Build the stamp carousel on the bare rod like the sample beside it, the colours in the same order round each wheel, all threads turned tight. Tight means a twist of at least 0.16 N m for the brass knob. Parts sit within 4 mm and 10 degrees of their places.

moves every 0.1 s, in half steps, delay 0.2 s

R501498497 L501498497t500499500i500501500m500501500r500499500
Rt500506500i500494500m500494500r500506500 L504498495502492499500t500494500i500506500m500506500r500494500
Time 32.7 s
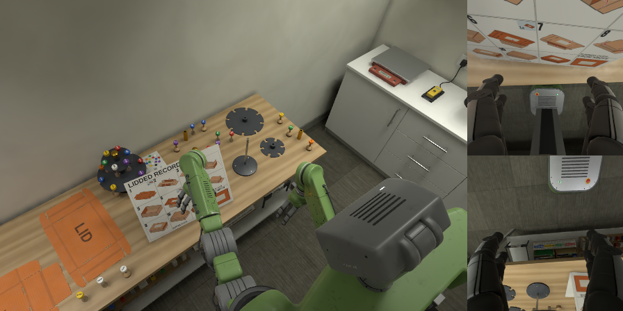C552 R570783403500600500418500443126t518426647i518574647m482574647r482426647e597746335 L471783414500600500582500557126t518574647i518426647m482426647r482574647e495726340

R501496497t500512500i500489500m500489500r500511500 L509498492504482500500t500488500i500512500m500512500r500488500
Rt500511500i500489500m500489500r500511500 L516500488511462498500t500489500i500511500m500511500r500489500
Rt500509499i500490499m500490499r500510499 L525500484516440495500t500491500i500511500m500511500r500489500
Rt500506500i500489500m500489500r500511500 L534502479517426489500t500494500i500511500m500511500r500489500
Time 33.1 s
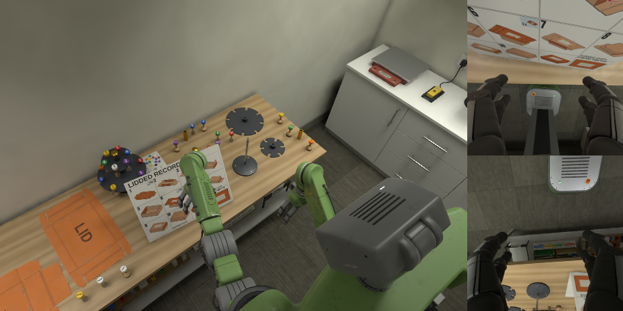C552 R571782403500600500418500443113t518435647i518565647m482565647r482435647e597746335 L472783413500600502577498564113t518564647i518436647m482436647r482564647e496728339

Rt500505500i500489500m500489500r500511500 L538500478518418487500t500495500i500511500m500511500r500489500
Rt500505500i500488500m500488500r500512500 L538502478518414484500t500495500i500511500m500511500r500489500
R499498498t500507500i500489500m500489500r500511500 L537502479518414479500t500493500i500511500m500511500r500489500
Rt500508500i500489500m500489500r500511500 L537502479517414475500t500492500i500511500m500511500r500489500
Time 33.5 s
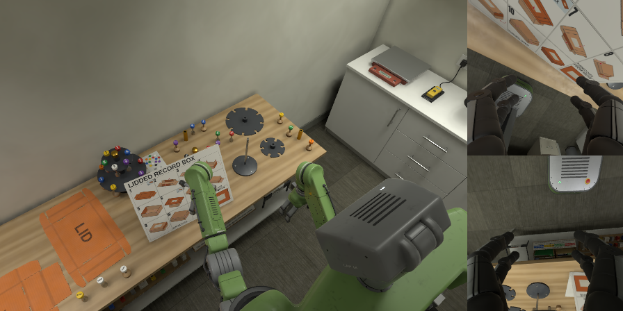C552 R571782403500600500418500443089t518445647i518550647m482550647r482450647e597746335 L480783409503598518524482595089t518555647i518450647m482450647r482550647e501741327

Rt500508500i500488500m500488500r500512500 L538502478516416473500t500492500i500511500m500511500r500489500
Rt500509500i500488500m500488500r500512500 L538502478514418470500t500491500i500512500m500512500r500488500
Rt500509500i500495500m500495500r500505500 L538502478515418467500t500491500i500505500m500505500r500495500
Rt500509500i500495500m500495500r500505500 L538502478515418464500t500491500i500505500m500505500r500495500
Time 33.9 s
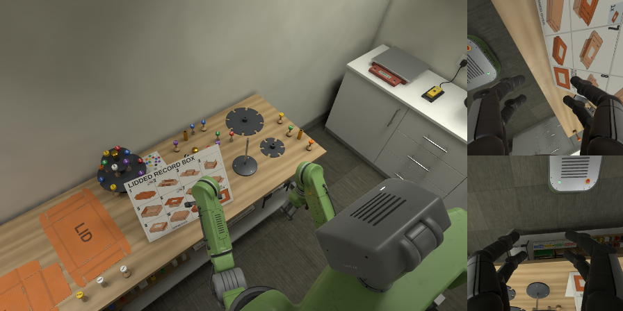C552 R570782403500600500418500443064t518455647i518536647m482536647r482464647e597746336 L488784405506594533461472588065t518545647i518464647m482464647r482536647e505751315

Rt500511500 L538504478515420460500t500490500
Rt500508499i500486497m500486497r500514497 L537504479514424458500t500492499i500515497m500515497r500485497
Rt500501500i500499500m500499500r500501500 L535502480514430458500t500498500i500501500m500501500r500499500
Rt500505499i500496499m500496499r500504499 L527500483511444465500t500495499i500504499m500504499r500496499
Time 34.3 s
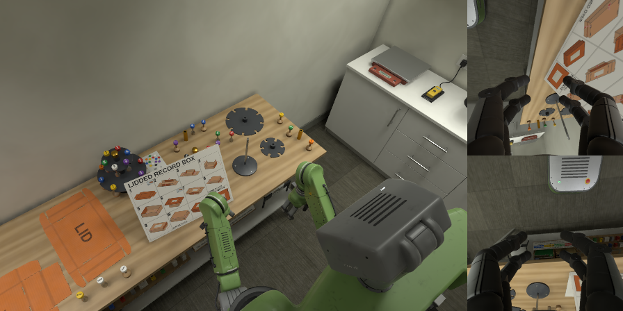C552 R570782403500600500418500443045t518468647i518528646m482528646r482472646e597746336 L496784402508588547414483547045t518532647i518471646m482471646r482529646e510758303

Rt500501500i500506501m500506501r500494501 L519500488506460472500t500499500i500494501m500494501r500506501
L510500494504478483500
hold
hold
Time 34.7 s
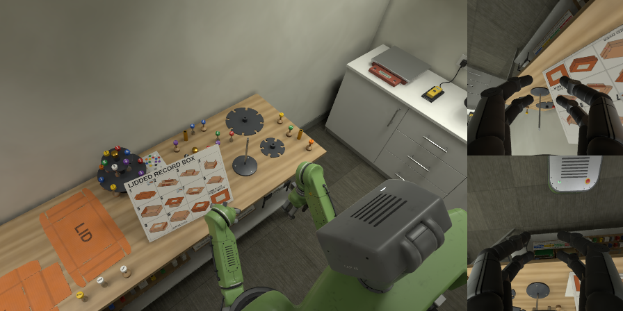C552 R570782403500600500418500443044t518470646i518529646m482529646r482471646e597746336 L501784400509584554402500518044t518530646i518471646m482471646r482529646e512761296

hold
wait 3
R502498496 L500498496
hold
L501498497
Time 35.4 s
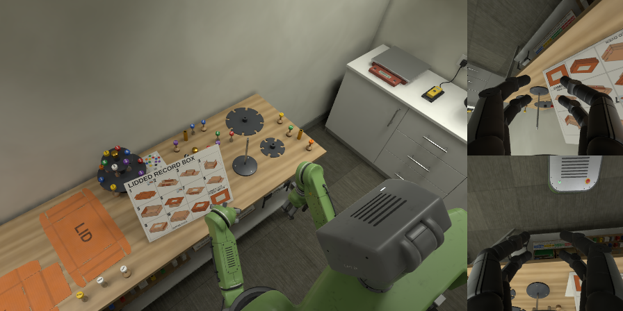C552 R570782403500600500418500443046t518469646i518531647m482531647r482469647e597746336 L501784400510583554402500517045t518531646i518469647m482469647r482531647e512761296

hold
R501498497
hold
B503496498
B508491495
B514484492
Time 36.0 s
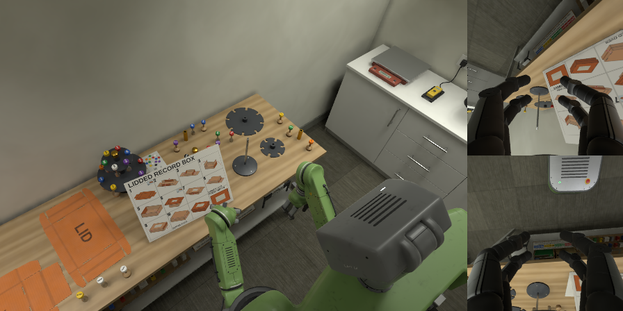C552 R571782403500600500418500443046t518469646i518531647m482531647r482469647e597746335 L501784399510583554402500517045t518531646i518469647m482469647r482531647e512761296

B519478489
B524472486
B528466483
B532461480
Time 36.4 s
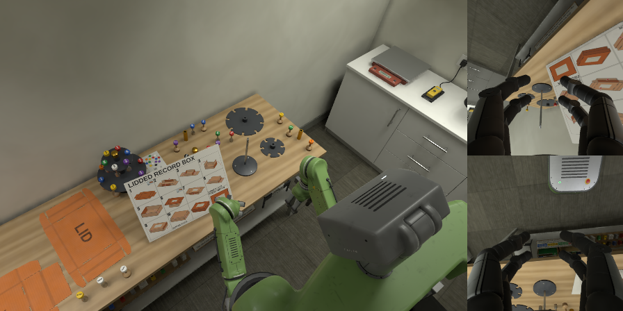C552 R576782411500600500416500446046t518469646i518531647m482531647r482469647e600746342 L506784410511583554402500520045t518531646i518469647m482469647r482531647e514761305

B536457477
B539453476
R502500499 B542449474
B544447473
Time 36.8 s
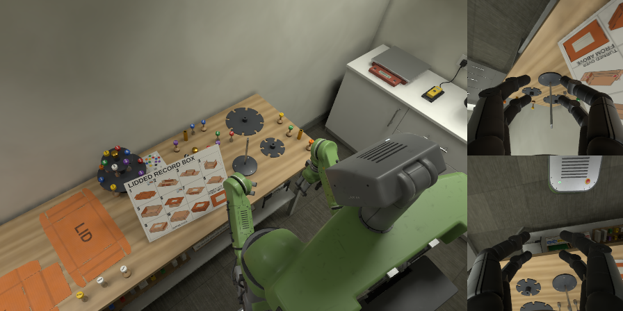C552 R590782432500600500413500451046t518469646i518531647m482531647r482469647e609746360 L520784435514583553403500526045t518531646i518469647m482469647r482531647e521761328

B545446472
B545444472
B546443471
B546444471
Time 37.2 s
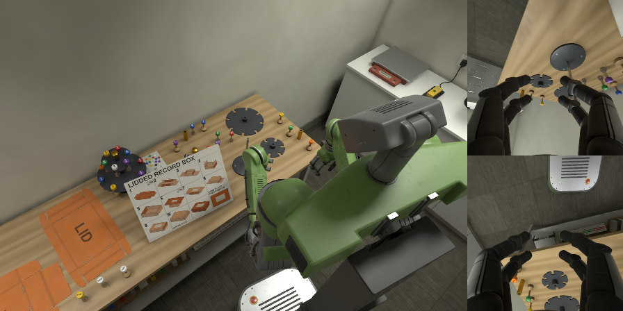C552 R610782459500600500409500458046t518469646i518531647m482531647r482469647e623746384 L540784467519583552406500534045t518531646i518469647m482469647r482531647e532761359

B545446472
B544447473
B542450474
B539453476
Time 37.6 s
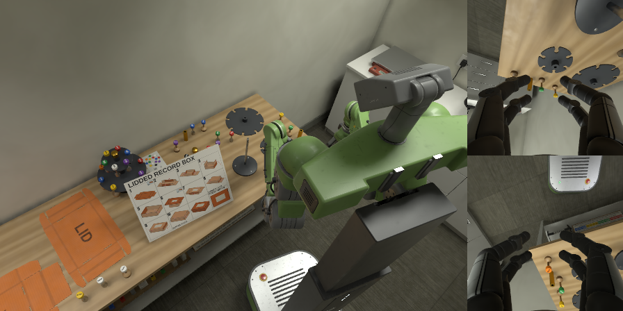C552 R633782484500600500406500466046t518469646i518531647m482531647r482469647e640746409 L564784498523584550409500541045t518531646i518469647m482469647r482531647e547761391

B535457478
B532461481
B528467483
B523473486
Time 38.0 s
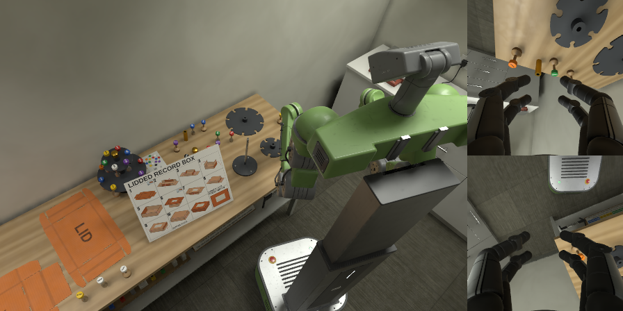C552 R656782505500600500404500473046t518469646i518531647m482531647r482469647e659746432 L589784524526584548412500548045t518531646i518469647m482469647r482531647e566761422

B518479488
B513484492
B508490495
hold
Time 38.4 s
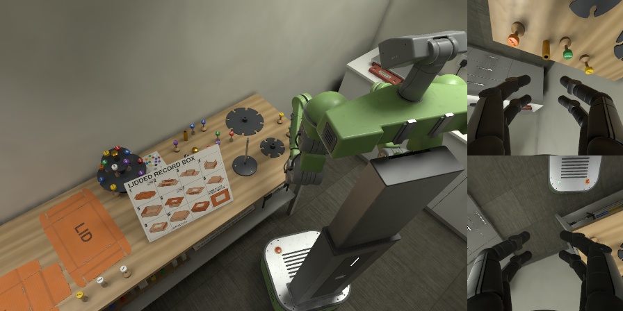C552 R666782513500600500403500476046t518469646i518531647m482531647r482469647e666746439 L599784535528584547414500551045t518531646i518469647m482469647r482531647e572761432

hold
hold
hold
hold
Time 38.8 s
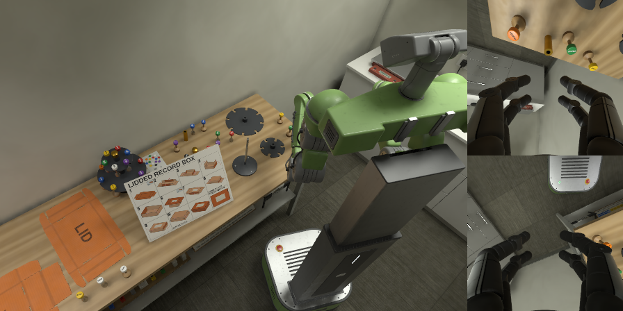C552 R668782514500600500403500477046t518469646i518531647m482531647r482469647e668746442 L601784536528583547414500551045t518531646i518469647m482469647r482531647e575761435

hold
hold
hold
hold
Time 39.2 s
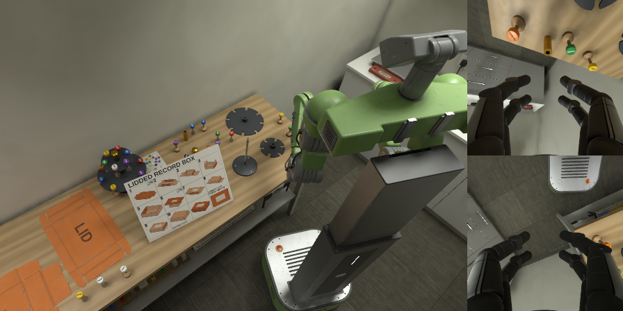C552 R668782515500600500403500477046t518469646i518531647m482531647r482469647e668746442 L601784536528583547414500551045t518531646i518469647m482469647r482531647e575761436

hold
L499508498502492499500t500499500i500501500m500501500r500499500
L500520500502480499500t500497499i500504499m500504499r500496499
L503538501504464500500t500492498i500511497m500511497r500489497
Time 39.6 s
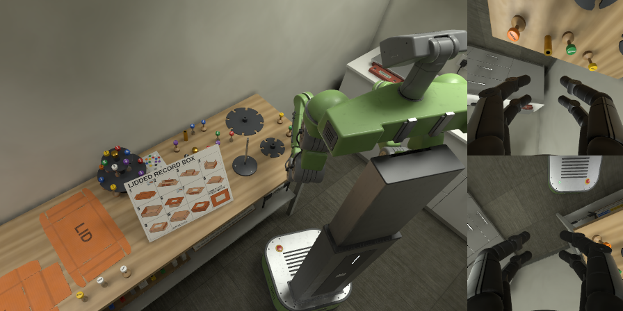C552 R668782514500600500403500477046t518469646i518531647m482531647r482469647e668746442 L601785536528583548413500550045t518530646i518469647m482469647r482531647e575761435

L504550500508452497500t500498500i500503500m500503500r500497500
L506558499510444496500t500502501i500497501m500497501r500503501
L504556500509446499500
L503544501507458500500
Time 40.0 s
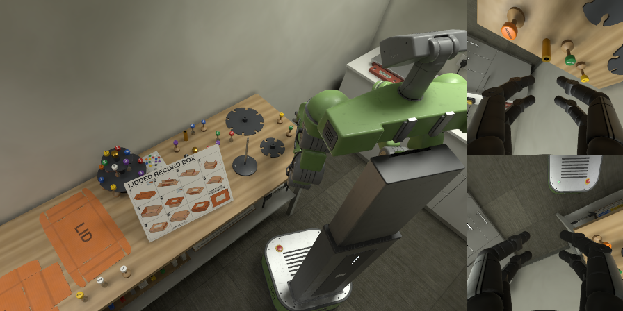C552 R668782514500600500403500477046t518469646i518531647m482531647r482469647e668746442 L601793537515581556403500525035t518526646i518475646m482475646r482525646e575763430

L502528499504472500500
L499512498502486499500
L499504498502494499500
hold
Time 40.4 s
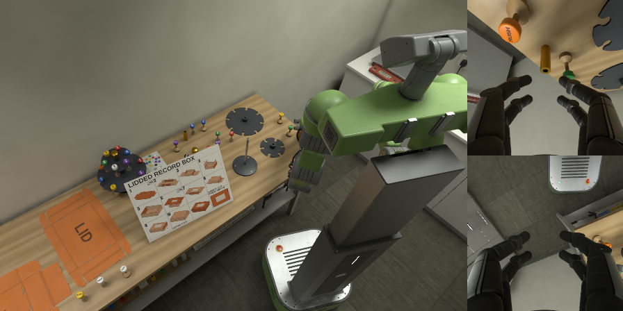C552 R668782514500600500403500477046t518469646i518531647m482531647r482469647e668746442 L601801537498579561400500498042t518529646i518471646m482471646r482529646e576764427

hold
L498510504500486500500t500498500i500502500m500502500r500498500
L499526513500472500500t500495500i500505500m500505500r500495500
L500536519500466500500t500496500
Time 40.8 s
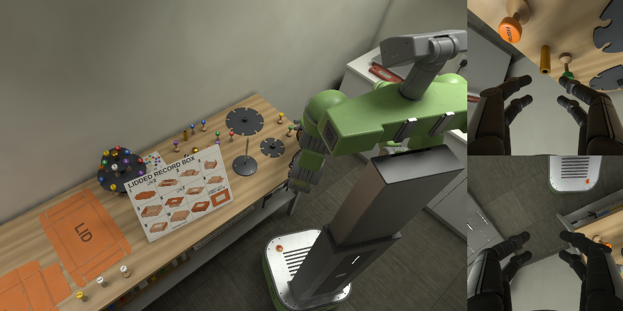C552 R668782514500600500403500477046t518469646i518531647m482531647r482469647e668746442 L601802538497579562400500496042t518529646i518471646m482471646r482529646e576764427

L498538520498466501500t500493498i500511497m500511497r500489497
L497532514500470500500t500499500i500501500m500501500r500499500
L498520508500476500500
L499510503500486500500
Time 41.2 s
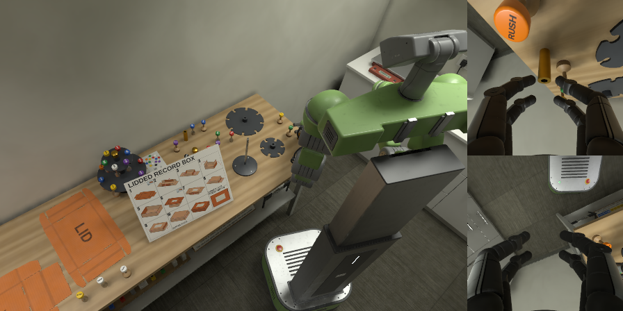C552 R668782514500600500403500477046t518469646i518531647m482531647r482469647e668746442 L600810542481579558405500469026t518522645i518480645m482480645r482520645e581763435

hold
hold
L498500497t500498500i500502500m500502500r500498500
Lt500492500i500508500m500508500r500492500
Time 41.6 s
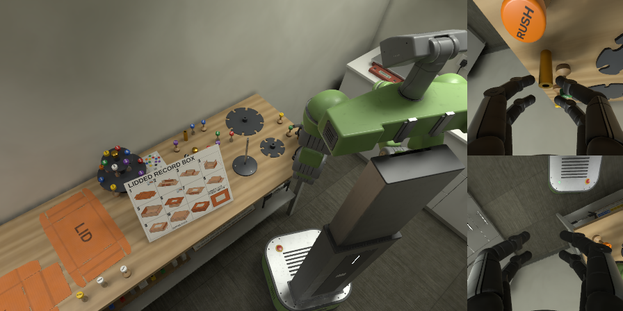C552 R668782514500600500403500477046t518469646i518531647m482531647r482469647e668746442 L600812543477579557407500463031t518523646i518476646m482476646r482524646e582762437

Lt500489500i500511500m500511500r500489500
Lt500492500i500508500m500508500r500492500
Lt500494497i500510496m500510496r500490496
Lt500483491i500526487m500523488r500477488
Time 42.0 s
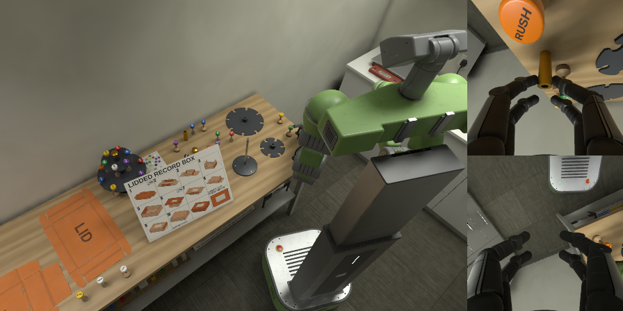C552 R668782514500600500403500477046t518469646i518531647m482531647r482469647e668746442 L600812543477579557407500463017t518516647i518483647m482484647r482516647e582763437

L499488498t500473484i500539475m500534478r500466478
L494472494500498500500t500472484i500539475
L479448485500492500500t500471483i500541474m500529481r500471481
L460428471500484500500t500471484
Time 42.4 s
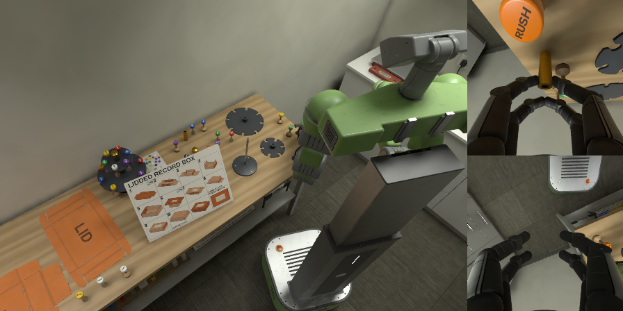C552 R668782514500600500403500477046t518469646i518531647m482531647r482469647e668746442 L600810542477579557407500463014t518514645i518485646m482495641r482505641e582762436

L437416457500476500500
L418412445500470500500
L411412440500466500500
L410412439500464500500
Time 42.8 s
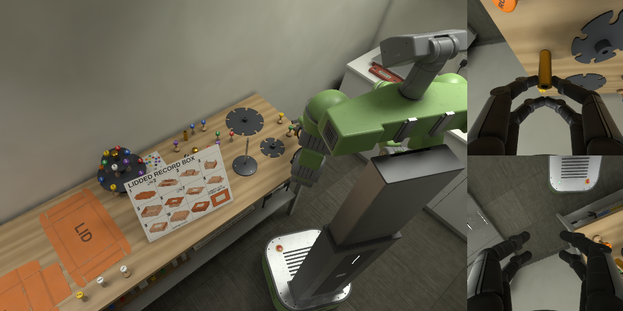C552 R668782514500600500403500477046t518469646i518531647m482531647r482469647e668746442 L590796536471579554412500452014t518514645i518485646m482495642r482505642e580763433

L410412439501464502500
L408412440499464503500
L408412440498464501500
L408412440498464501500
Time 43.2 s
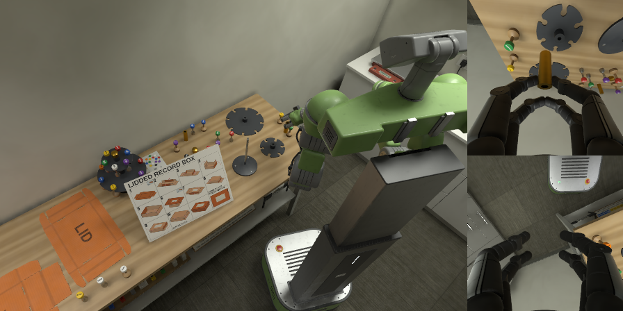C552 R668782514500600500403500477046t518469646i518531647m482531647r482469647e668746442 L571778523459579546426501432014t518514645i518485646m482495642r482505642e576762428

L410412439498464501500
L408412437499462503500
L407422438499462503500
L404440437498464501500
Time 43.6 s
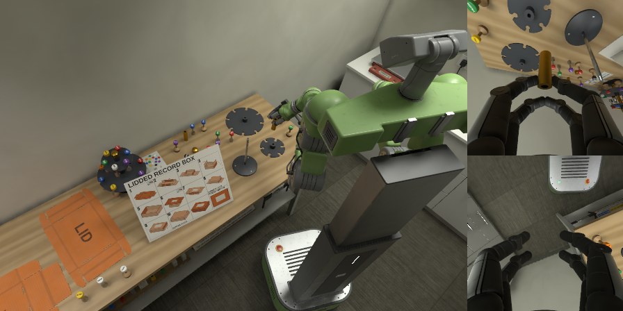C552 R668782514500600500403500477046t518469646i518531647m482531647r482469647e668746442 L549757509448579532448501414014t518514645i518485646m482495642r482505642e574755429

L400472435498466501500e488476481
L403500436499468503500e490496476
L425514448499474503500e492508479
L452516464500482500500e497510488
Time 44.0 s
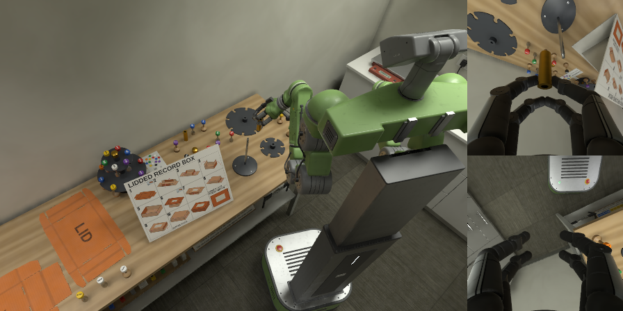C552 R668782514500600500403500477046t518469646i518531647m482531647r482469647e668746442 L531750497442579520468500405014t518514645i518485646m482495642r482505642e572751427

L475508483
L493502493
hold
hold
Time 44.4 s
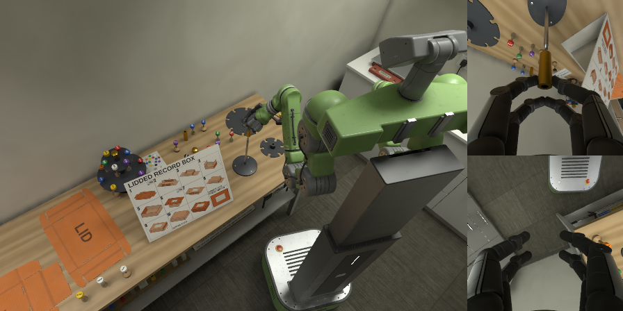C552 R667782514500600500403500477046t518469646i518531647m482531647r482469647e668746442 L522753491441579514478500403014t518514645i518484646m482495642r482505642e571752424

hold
L499502498
L498506497
L500510496
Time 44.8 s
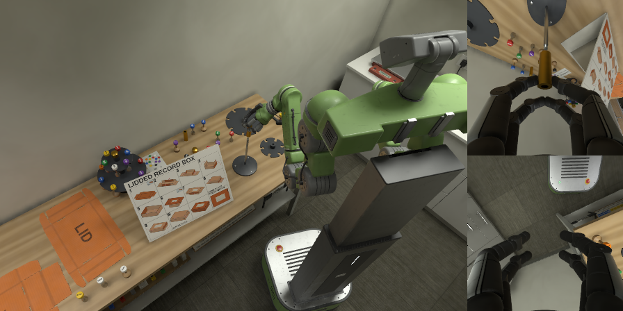C552 R668782514500600500403500477046t518469646i518531647m482531647r482469647e668746442 L522753491440579514478500403014t518514645i518484646m482495642r482505642e571752424

L501510497
L502510499
L501510497
L501510497
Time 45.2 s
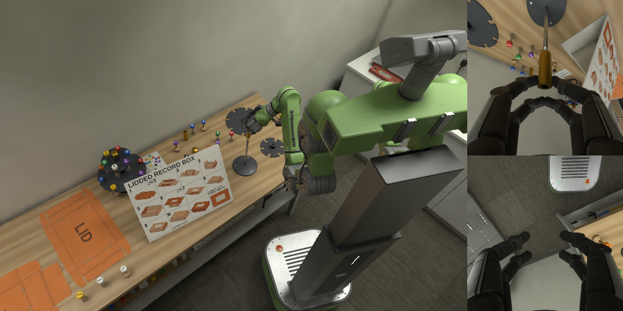C552 R668782514500600500403500477046t518469646i518531647m482531647r482469647e668746442 L522756491440579514478500402014t518514645i518484646m482495642r482505642e571754423

L501510497
L501510497
L501510497
L501510497
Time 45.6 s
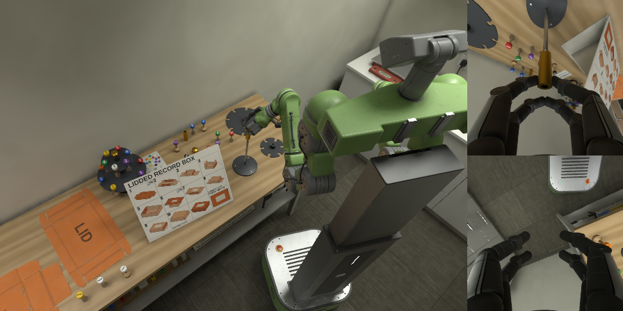C552 R668782514500600500403500477046t518469646i518531647m482531647r482469647e668746442 L522758491440579514478500402014t518514645i518484646m482495642r482505642e571755422

L501510497
L501508497
hold
hold
